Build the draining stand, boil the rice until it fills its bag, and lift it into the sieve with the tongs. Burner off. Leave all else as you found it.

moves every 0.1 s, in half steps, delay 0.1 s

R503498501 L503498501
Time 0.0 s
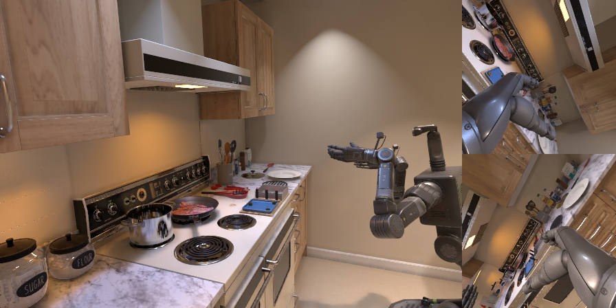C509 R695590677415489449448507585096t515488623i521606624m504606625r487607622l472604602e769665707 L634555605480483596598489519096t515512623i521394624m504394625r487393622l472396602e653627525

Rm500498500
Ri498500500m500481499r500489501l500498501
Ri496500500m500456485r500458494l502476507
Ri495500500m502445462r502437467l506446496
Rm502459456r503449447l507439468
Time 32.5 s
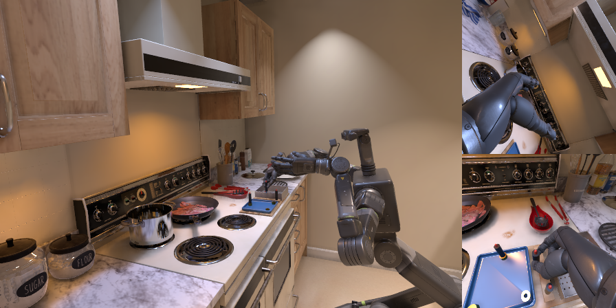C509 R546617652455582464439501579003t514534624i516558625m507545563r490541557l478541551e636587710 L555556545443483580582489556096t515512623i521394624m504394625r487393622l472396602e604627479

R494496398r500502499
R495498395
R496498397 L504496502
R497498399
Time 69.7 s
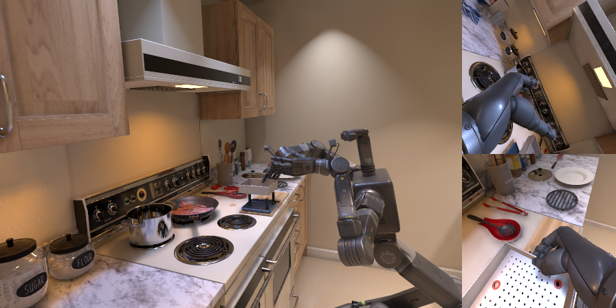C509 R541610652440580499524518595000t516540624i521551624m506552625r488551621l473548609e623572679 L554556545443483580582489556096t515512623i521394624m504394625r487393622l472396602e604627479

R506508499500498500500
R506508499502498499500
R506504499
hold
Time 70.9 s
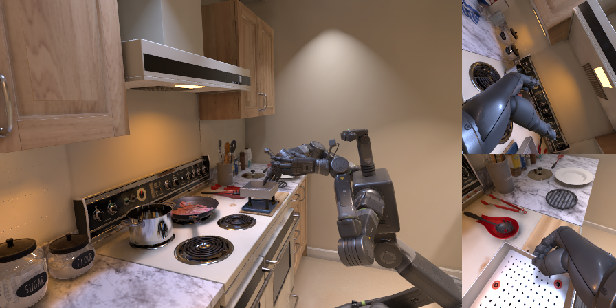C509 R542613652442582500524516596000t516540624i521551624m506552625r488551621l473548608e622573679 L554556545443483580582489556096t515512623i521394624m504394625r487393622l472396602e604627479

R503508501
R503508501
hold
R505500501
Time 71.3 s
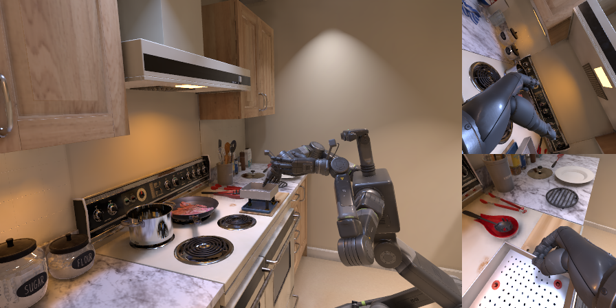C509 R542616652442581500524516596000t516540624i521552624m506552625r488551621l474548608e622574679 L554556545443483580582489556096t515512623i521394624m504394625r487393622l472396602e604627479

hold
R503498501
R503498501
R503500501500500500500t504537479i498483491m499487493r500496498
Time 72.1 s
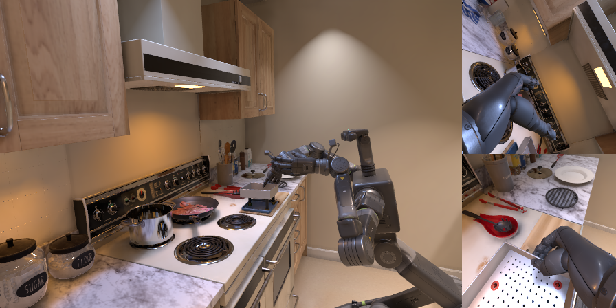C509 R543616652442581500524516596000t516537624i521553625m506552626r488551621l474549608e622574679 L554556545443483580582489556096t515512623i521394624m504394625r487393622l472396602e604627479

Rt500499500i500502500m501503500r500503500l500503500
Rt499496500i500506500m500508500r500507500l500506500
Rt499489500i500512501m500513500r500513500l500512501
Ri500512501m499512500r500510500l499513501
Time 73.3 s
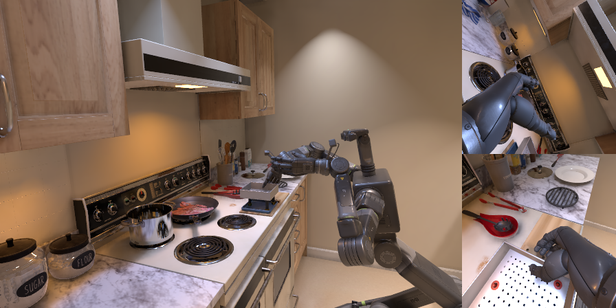C509 R542616652442581500524517596027t515525624i521567626m504568626r488569621l472570609e622574680 L554556545443483580582489556096t515512623i521394624m504394625r487393622l472396602e604627479

R504484500e502488496 L505486501e498494504
R504472500e505478492 L507474500e499484505
R507460500501500502500e508468490 L509462499501500502500e500474504
R505456501e510464489 L507456500e504466502
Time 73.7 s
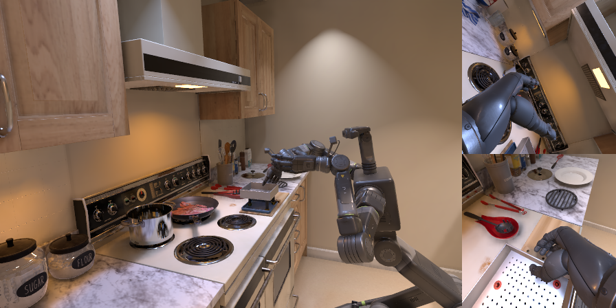C509 R543612652442581500524517596027t515525624i521567626m504568626r488569621l472570609e622571679 L555552545443482580582489556096t515512623i521394624m504394625r487393622l472396602e604625479

R503448501e511456487 L505448501e506454499
R501438502e511450484 L503438501e510442497
R503444501e511454487 L503444501e508448498
R503452501e509456488 L501450502e505456501
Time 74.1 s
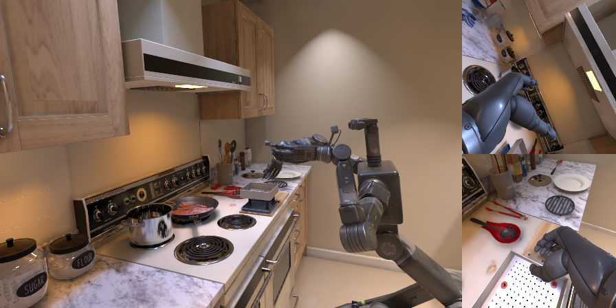C509 R543601652442581501523516596027t515525624i521567626m504568626r488569621l472570609e625562677 L555541545443482580582489556096t515512623i521394624m504394625r487393622l472396602e606614479

R503454501e509454488 L502452503e502458503
R501454502e509454488 L502452503e502458503
R501452502e507456489 L502452503e500460504
R501454502e505456490 L501452502e500460504
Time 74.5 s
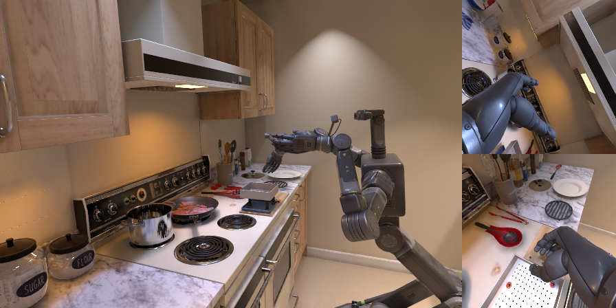C509 R543591651442581501523516596027t515525624i521567626m504568626r488569621l472570609e627553674 L555532545443482580582489556096t515512623i521394624m504394625r487393622l472396602e607605479

R503454501e506456491 L501452502e499462505
R504454502e506456491 L501454502e497462507
R502456503e505458492 L502456503e497464507
R501456502e504458491 L500454504e497460507
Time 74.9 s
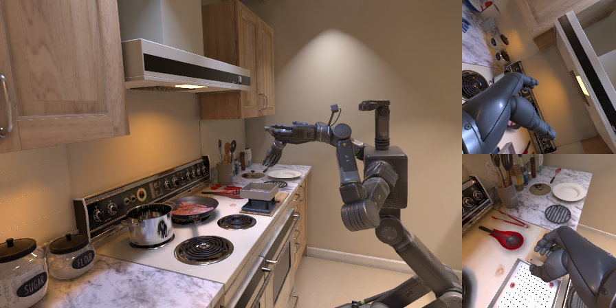C509 R543582651442581501523516596027t515525624i521567626m504568626r488569621l472570609e628544672 L555522545443482580582489556096t515512623i521394624m504394625r487393622l472396602e607596480

R501454502e504458491 L502452503e497460507
R501458502e503460493 L501456502e496466509
R502458503e501460495 L502456503e495466510
R501456502e501458495 L500454504e493464511
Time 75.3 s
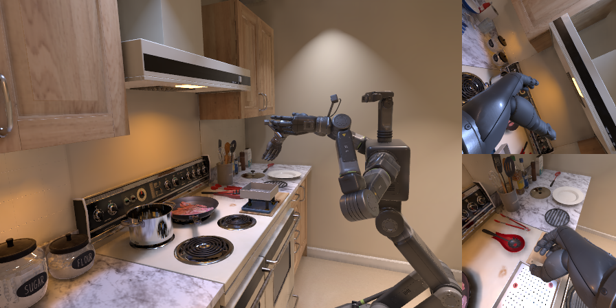C509 R543573652442581500523516596027t515525624i521567626m504568626r488569621l472570609e629535671 L555514545443482580582489556096t515512623i521394624m504394625r487393622l472396602e606587481

R501454502e500456493 L502452503e491462512
R501454502499500498500e501456495 L501454502499500498500e489464513
R504460502e500458496 L501458502e489470516
R503466501e499462498 L502464503e490478518
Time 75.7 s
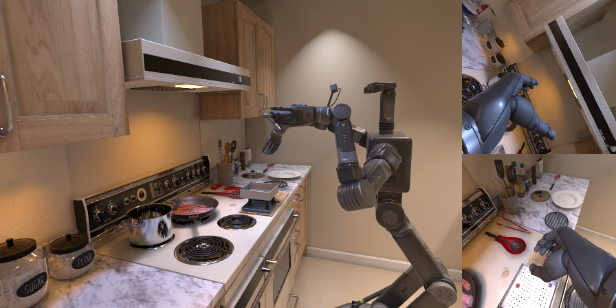C509 R542564652442582500524516596027t515525624i521567626m504568626r488569621l472570609e629526670 L554504545443483580582489556096t515512623i521394624m504394625r487393622l472396602e605579483

R503476501e497472499 L504472502e490488518
R504484502 L504484502e489498516
R504494502 Le492504510
hold
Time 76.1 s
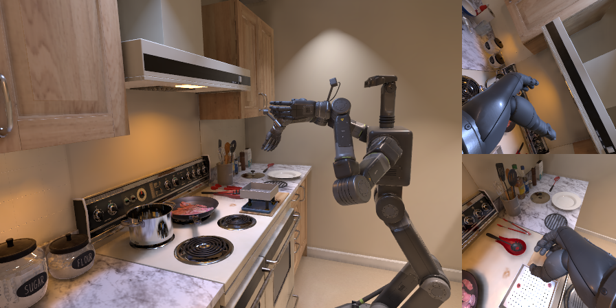C509 R542561652442582500524516596027t515525624i521567626m504568626r488569621l472570609e629520671 L554500545443483580582489556096t515512623i521394624m504394625r487393622l472396602e602576487

hold
hold
hold
hold
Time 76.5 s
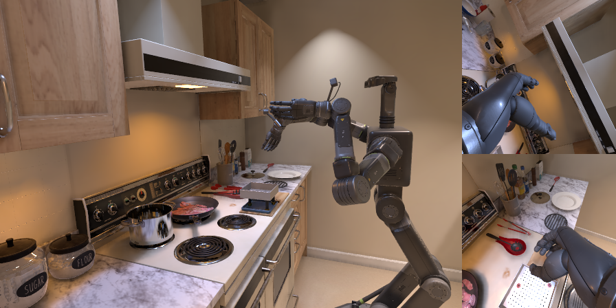C509 R542560652442582500524516596027t515525624i521567626m504568625r488569621l472570609e629520671 L554500545443483580582489556096t515512623i521394624m504394625r487393622l472396602e602576487

B501499504
B503498512
B505497522
B506496530
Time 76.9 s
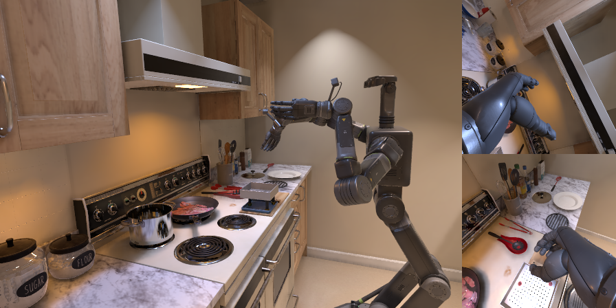C509 R541560649442582499521516596027t515525624i521567626m504568626r488569621l472570609e628520670 L555500543441483579581489558096t515512623i521394624m504394625r487393622l472396602e603576487

B508494538
B510493546
B512493553
B514492559
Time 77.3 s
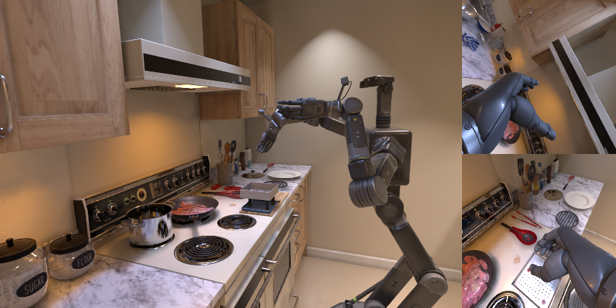C509 R532560635443582492509516598027t515525624i521567626m504568626r488569621l472570609e617520667 L560500531432483571573489567096t515512623i521394624m504394625r487393622l472396602e613576482

B515491564
B516490571
B517490574
B517489577
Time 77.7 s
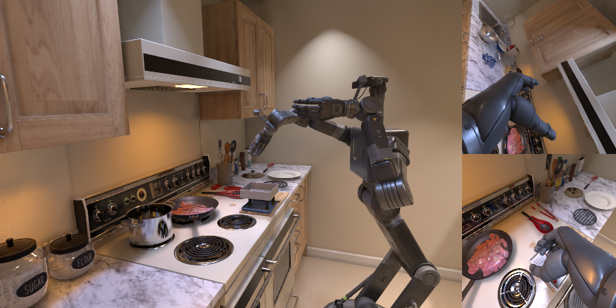C509 R522560610446582480489516598027t515525624i521567626m504568626r488569621l472570609e599520659 L570500514419483556558489581096t515512623i521394624m504394625r487393622l472396602e632576477

B518489579
B518489582
B518489581
B518489581
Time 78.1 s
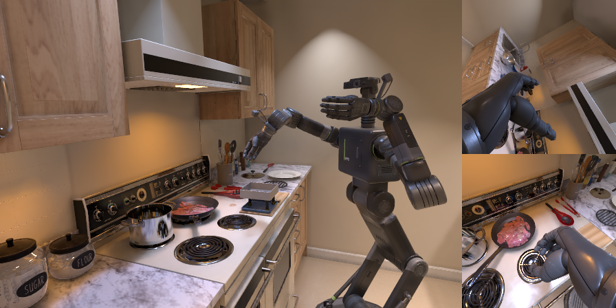C509 R517560579452582468466516593027t515525624i521567626m504568626r488569621l472570609e580520645 L586500497408483535537489592096t515512623i521394624m504394625r487393622l472396602e655576475

B519489580
B518490577
B517490573
B515490569
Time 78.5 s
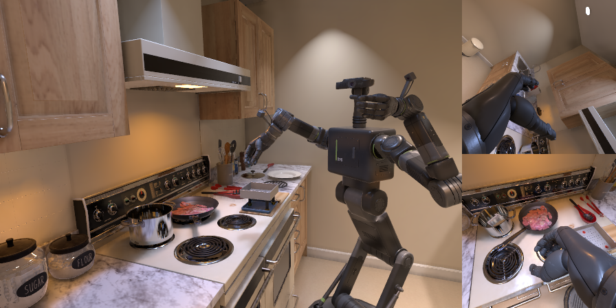C509 R519560547461582457445516582027t515525624i521567626m504568626r488569621l472570609e565520626 L606500484402483512514489598096t515512623i521394624m504394625r487393622l472396602e679576480

B514491563
B513492558
B512493552
B510494544
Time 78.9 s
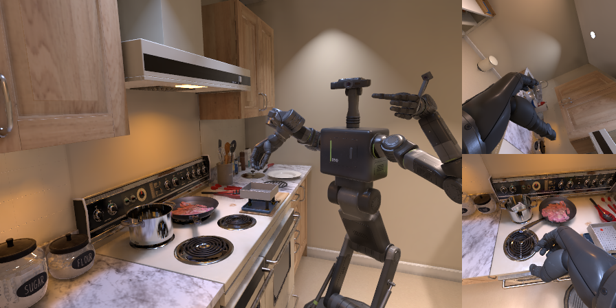C509 R527560523470582451430516570027t515525624i521567626m504568626r488569621l472570609e556520609 L624500478402483493495489599096t515512623i521394624m504394625r487393622l472396602e697576488

B508495536
B506496528
B504497519
B502498511
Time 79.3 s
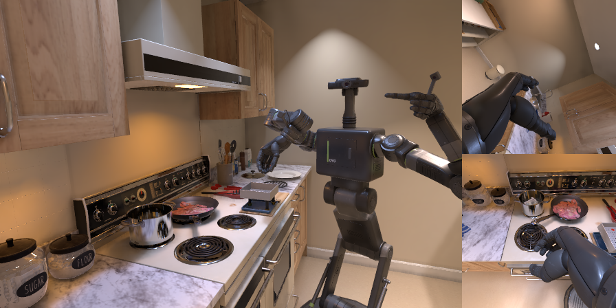C509 R533560510475582448424516562027t515525624i521567626m504568626r488569621l472570609e553520598 L634500475403483483485489598096t515512623i521394624m504394625r487393622l472396602e706576493

hold
hold
hold
hold
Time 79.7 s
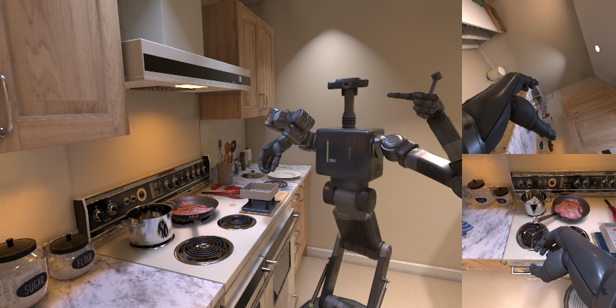C509 R534560509476582448423516561027t515525624i521567626m504568626r488569621l472570609e553520596 L635500476403483482484489598096t515512623i521394624m504394625r487393622l472396602e708576495

hold
hold
hold
Ri500501500
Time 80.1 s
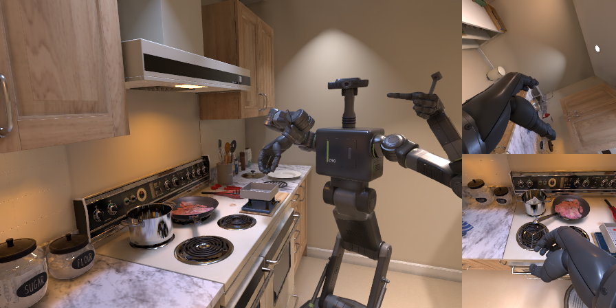C509 R533560509476582448423516561027t515525624i521567626m504568626r488569621l472570609e553520596 L635500476403483482484489598096t515512623i521394624m504394625r487393622l472396602e708576495

Rt500497501i499505501m500497498r500499500
Rt500486502i498517502m500485487r501489495l501496499
Rt500473501i496529500m501476469r502475478l505479490
Rt500468498i495531497m502482462r502472457l507469471
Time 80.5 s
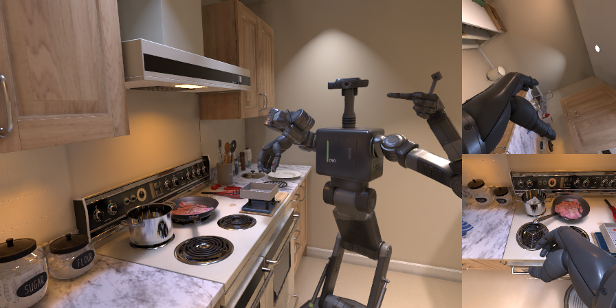C509 R533560509476582448423516561036t515517626i520579627m504558617r488562618l473567608e553520596 L635500476403483482484489598096t515512623i521394624m504394625r487393622l472396602e708576495

Rt500476496i496521496m501492468r503485458l505475458
Rt500487497m501499480r502497471l503491463
Rm500499490r500501487l500499482
Rm500499495r500500493l501500495
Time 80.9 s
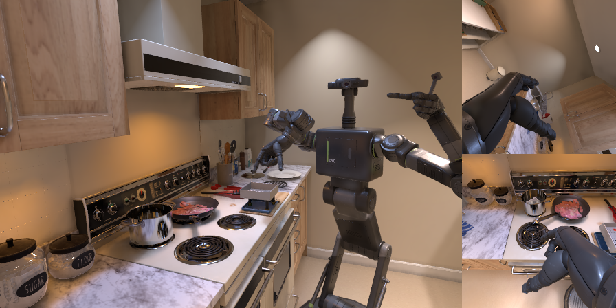C509 R533560509476582448423516561071t515488623i516605624m506544578r491540571l479538564e553520596 L635500476403483482484489598096t515512623i521394624m504394625r487393622l472396602e708576495

Rl500501497
Rt500501500i499496501m500500499
R494500513497504499500t500506502i499487502l500501498
R484504528495510499500t500512501i500483501
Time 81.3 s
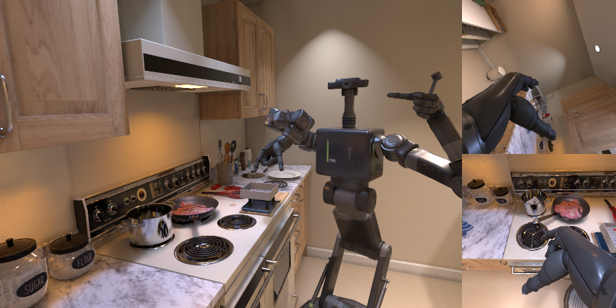C509 R533560509476582447423517561070t515489623i515603624m506543574r490540566l479539560e553520596 L635500476403483482484489598096t515512623i521394624m504394625r487393622l472396602e708576495

R468512552489518497500t500515501i500486501
R456518574485524498500i500489500
R447522586482530497500t500510500i500488500
R443522591482532497500t500512500i500489500
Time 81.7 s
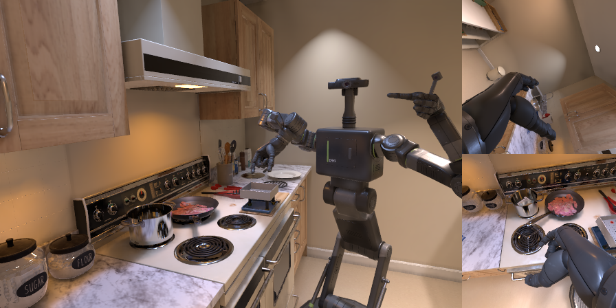C509 R526563520469577444432523570045t515504624i515584626m506543574r490540566l479539560e546521603 L635500476403483482484489598096t515512623i521394624m504394625r487393622l472396602e708576495

R443522591481534495500t500512500i500490500
R446522592481534495500t500510500i500495500
R444524593481534495500t500501500
R445524590482532497500t501513498i502483496m500500498r500500499l500500499
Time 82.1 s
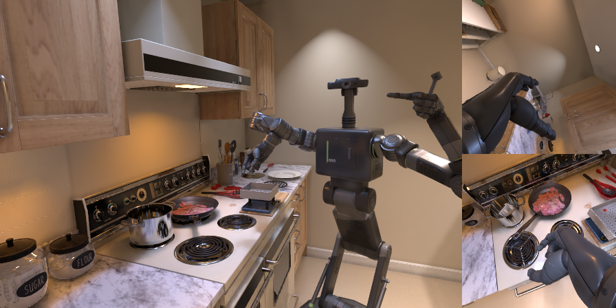C509 R514568538458570443451536580027t515517625i515574626m506543574r490540566l479539560e535523619 L635500476403483482484489598096t515512623i521394624m504394625r487393622l472396602e708576495

R443524591481534495500t500501500i500499500m500501500r499500500l500499500
R443524591481534495500t500501500i500501500m500500501
R441524592481534495500t500499501i499508502r500500501l500500501
R443522591484534496500t500501500
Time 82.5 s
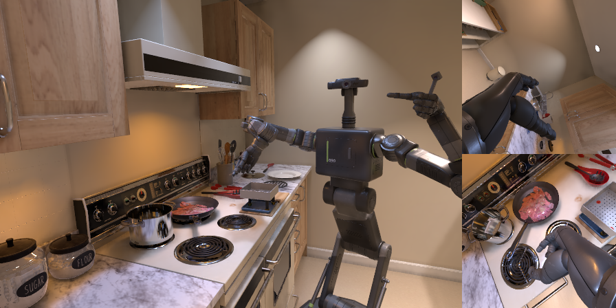C509 R501573557446564445472548583022t515520624i516570625m506544574r490540566l479539560e528528635 L635500476403483482484489598096t515512623i521394624m504394625r487393622l472396602e708576495

R445522594485534498500e488518577
R446524596486532499500
R446524596487530501500
R448524595488530500500
